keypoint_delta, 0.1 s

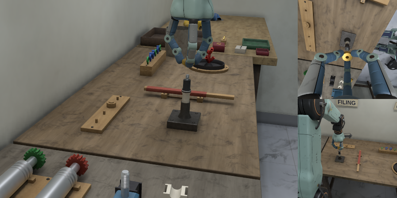R 96 210 857, 0 100 0, 87 0 -49, 22, tips 0 -19 146, 16 10 146, -18 10 146. Camera 1168, 1 34 94, 100 -4 0

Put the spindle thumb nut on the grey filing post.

R500502500513500493487500507t500507497i491494496m508495496
